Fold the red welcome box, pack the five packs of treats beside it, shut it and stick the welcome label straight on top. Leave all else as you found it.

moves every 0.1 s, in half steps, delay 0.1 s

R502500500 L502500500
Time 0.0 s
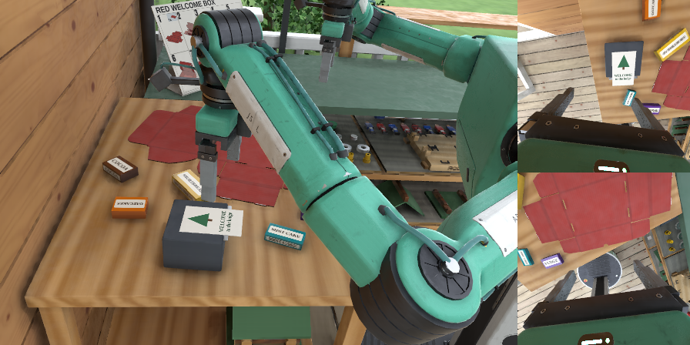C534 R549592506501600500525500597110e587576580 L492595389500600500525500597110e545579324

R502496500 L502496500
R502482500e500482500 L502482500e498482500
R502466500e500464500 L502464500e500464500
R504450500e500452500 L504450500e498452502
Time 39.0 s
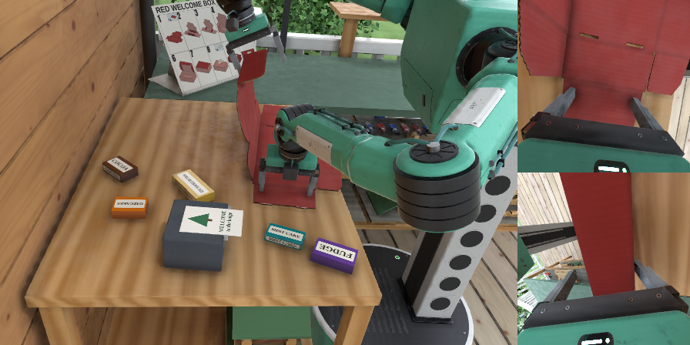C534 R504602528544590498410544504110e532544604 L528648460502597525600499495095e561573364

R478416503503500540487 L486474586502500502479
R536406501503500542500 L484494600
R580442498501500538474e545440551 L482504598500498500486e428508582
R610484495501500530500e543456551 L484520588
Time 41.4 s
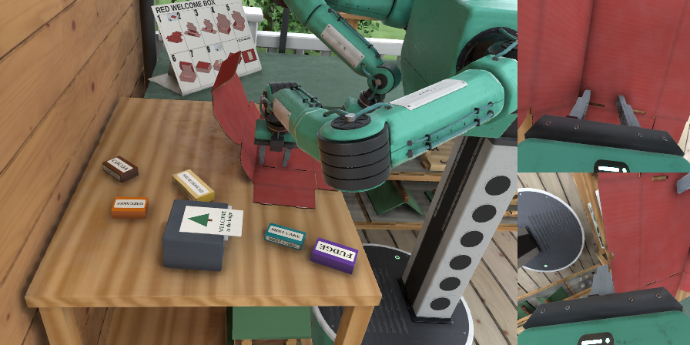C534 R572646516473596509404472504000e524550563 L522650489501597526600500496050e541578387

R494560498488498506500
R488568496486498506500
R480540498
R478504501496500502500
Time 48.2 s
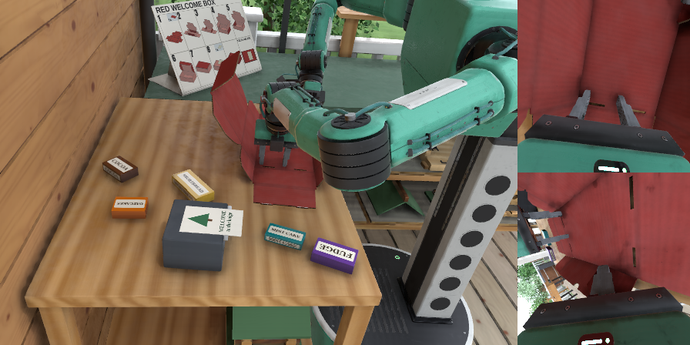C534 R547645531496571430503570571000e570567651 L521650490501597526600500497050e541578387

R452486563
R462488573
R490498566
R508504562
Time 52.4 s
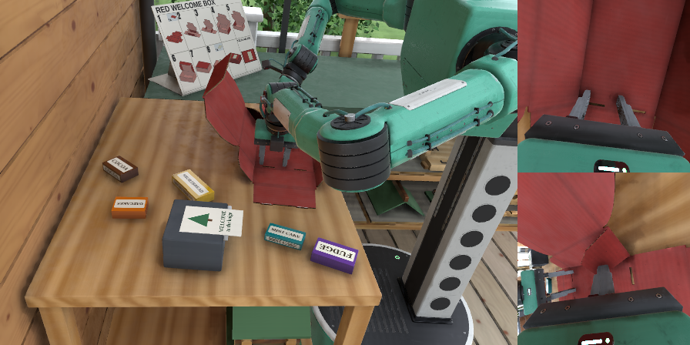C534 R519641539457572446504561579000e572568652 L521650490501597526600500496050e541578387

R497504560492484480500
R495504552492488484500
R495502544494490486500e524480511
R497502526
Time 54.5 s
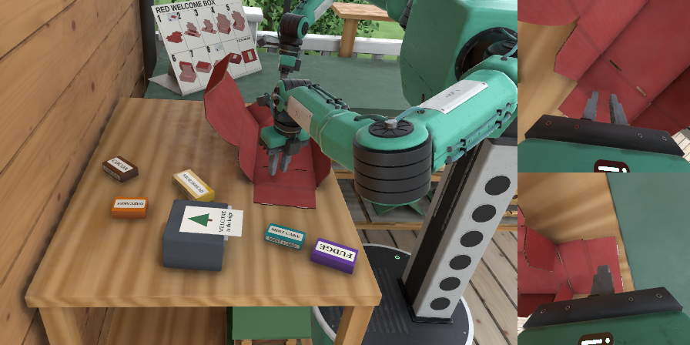C534 R531641581495599490506510599000e583555658 L523642466494599513580497560022e553572371

R521536545534498489500 L508498432488430494500
R508516518 L510498432488430492494
L510496434490432492500
L512500434490432494494e529490475
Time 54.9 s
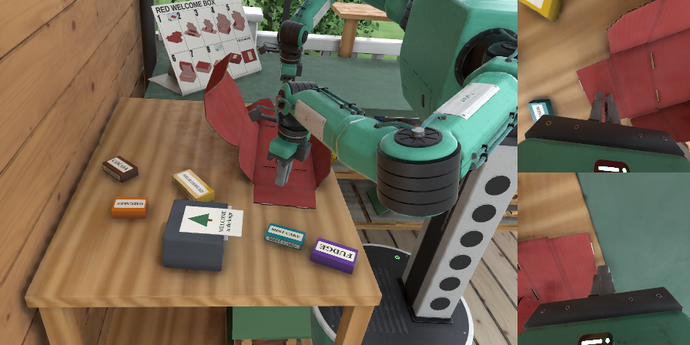C534 R533645587500600505505495600000e580556656 L525641452495600502542500591006e559571365

L510514438490436494500
L509524446490446494500
L507522468494468496500
hold
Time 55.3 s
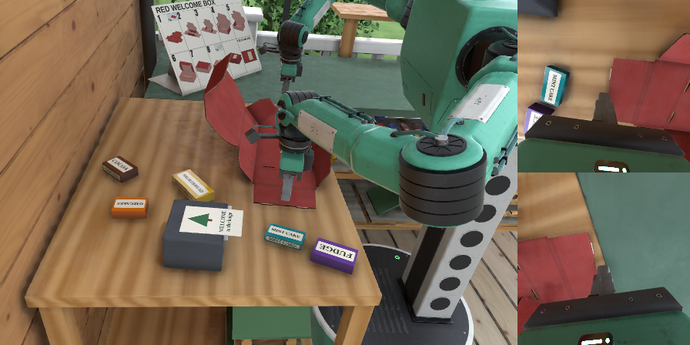C534 R533645587500600505505495600000e580555656 L527644442500600495506505600000e564571361

L502502498500498500500
L502502500
R502504500 L502504500
R502516500500498500500 L504518502
R502530500 L504532502
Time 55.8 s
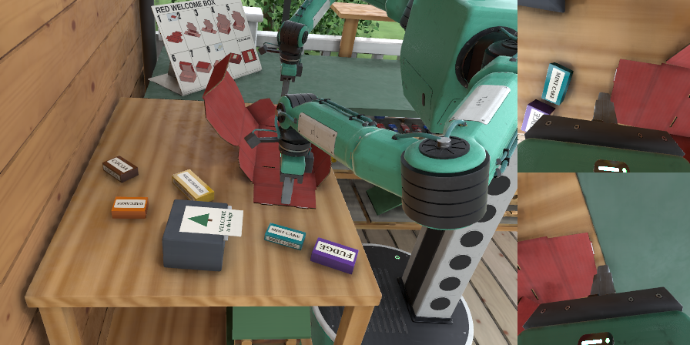C534 R533645587500600505505495600000e579556656 L527645441500600495505505600000e564572361

R502538500 L504538500
R502534500 L502534500
R502522500 L502522500
hold
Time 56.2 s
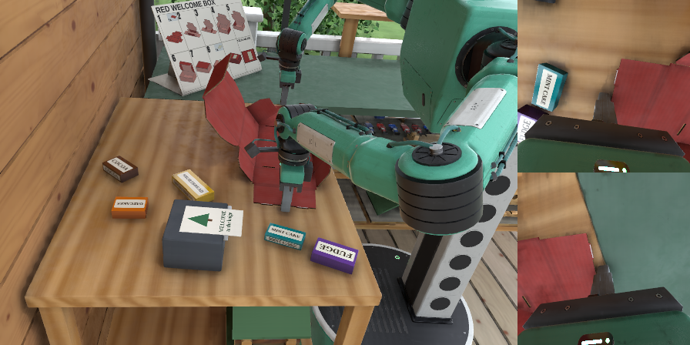C534 R533651587500600505504495600000e578557655 L527651442500600495505505600000e564574362

hold
R502506502 L500508500
R502504500 L502506502
R502504490 L502504510
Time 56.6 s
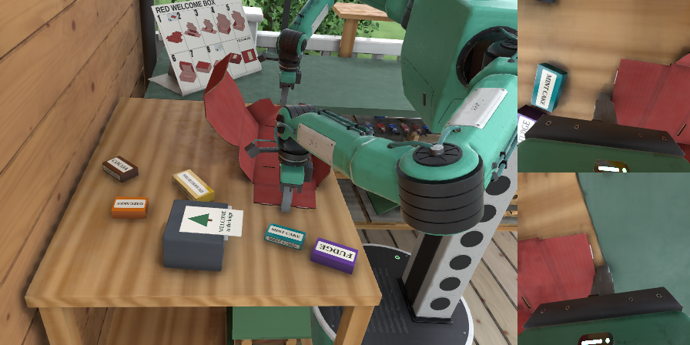C534 R533651587500600505504495600000e578558655 L527651442500600495505505600000e564574362

R502504480 L502504520
R502504480 L502504520
hold
hold
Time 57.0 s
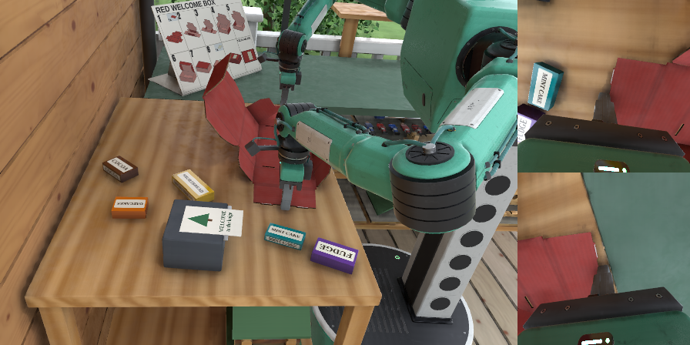C534 R533651586500600506504494600000e576557654 L527651443500600493505507600000e562575363

R502504492
R502502492 L500502508
R502496492 L500498506
R502490492 L502490508
R500484492 L502484508
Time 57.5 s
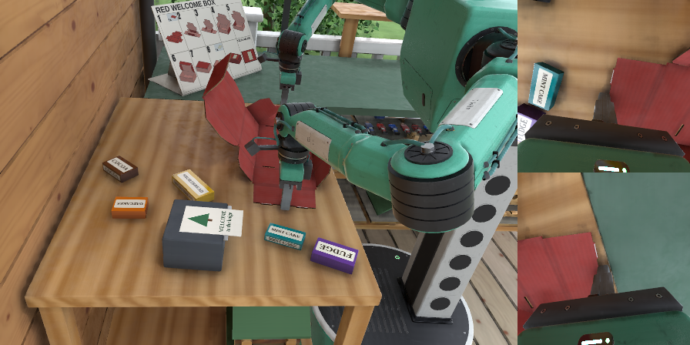C534 R533650585500600506504494600000e576557654 L527650443500600493504507600000e562575363

R502482492 L502480510
R502488492
L502496508
hold
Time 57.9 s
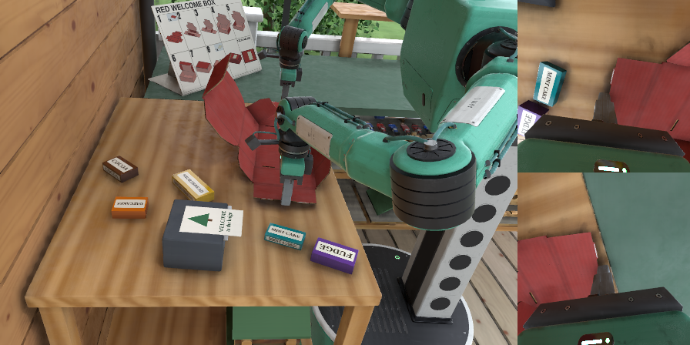C534 R533648585500600506505494600000e576557655 L527648444500600493504507600000e562574363

hold
R502488490 L502488510e494486502
R502476486496500500500 L502476514504500500500e494484502
R500468480486500500500 L502470520514500500500
R499470478474498503500 L505472524526500499500
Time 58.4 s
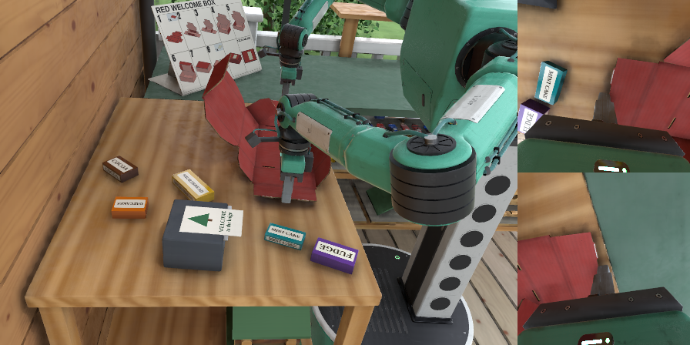C534 R533645584501600505505495600000e578556655 L527644445500600494504506600000e562571363

R501476476466498503500 L505476526536500499500
R501480474462498503500 L505478530540502499500
R501482470460498501500 L505484532540502499500
R501486468462498501500 L505488532538502499500
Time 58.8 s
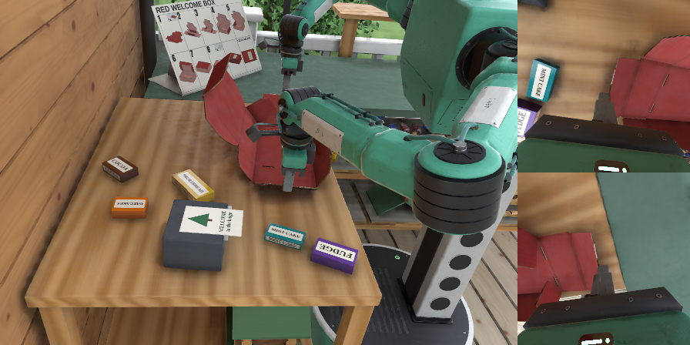C534 R533639580499598483504517598000e588558660 L527639449500598517504483598000e570571357

R501490470466500501500 L505492532536500497500
R501490474470500503500 L503490526532500499500
R502494484480500502500 L502494518520500500500
hold
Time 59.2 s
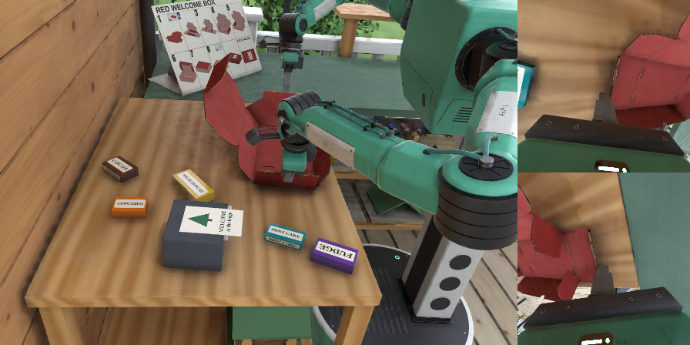C534 R533637574498592460504540592000e593560662 L528636454502592540504460592000e576573354

hold
hold
hold
R502504514508500500500 L500504484492500500500
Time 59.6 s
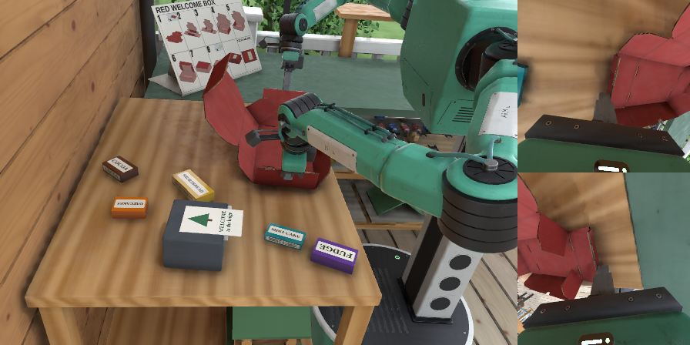C534 R533637574498591459504541591000e594560662 L528636455502591541504459591000e575573354

R503508530518500500500e496488498 L499508470482500500500
R501508538522500499500 L499508462478500503500
R501504540522500499500 L499504460478500503500
R503490548524500499500 L499490452478500501500
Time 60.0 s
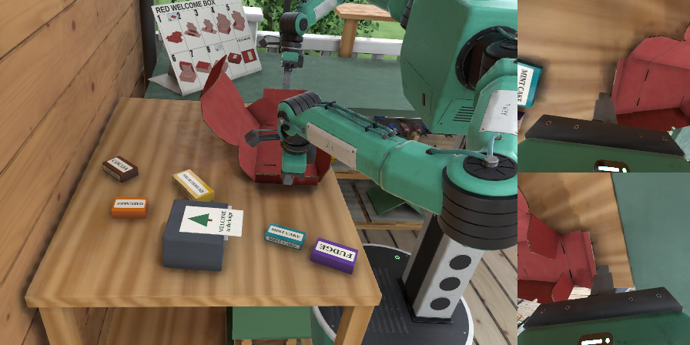C534 R533638580498595470504530595000e593558662 L527637449501595530504470595000e575572354

R505472548524496499519 L497472454482500500500
R502460512514472506500 L484458494508500500500
R501456468504446512534 L471456539534500499500e500494500
R499458442500430514500e460480485 L475472539532500499500
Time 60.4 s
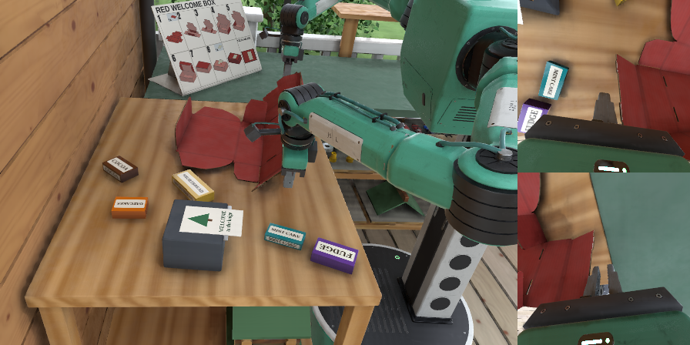C534 R533632586499598482491518598029e593557662 L525631445501596528504472596000e577569353

R498460436500428514518e452474481 L490490516514500500500
R498466436500428514500
R498474434498428516519 L502500502
R496488432500428516500
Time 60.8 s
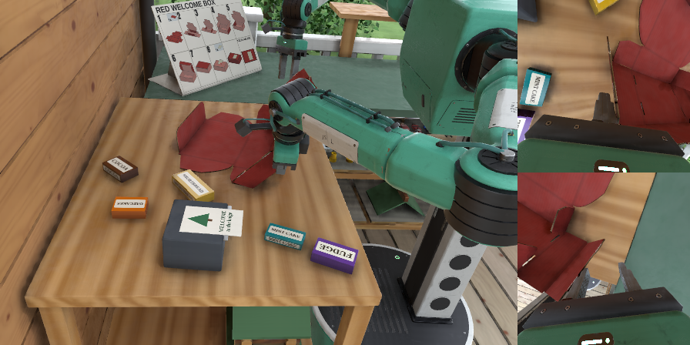C534 R532624573498598481442515580066e583552657 L522628448501593538504462593000e577569353

R494494430500430516518
R494502428502430516500e429482460
R494506428502430518518e431484458
R494508426502430518500e431490456
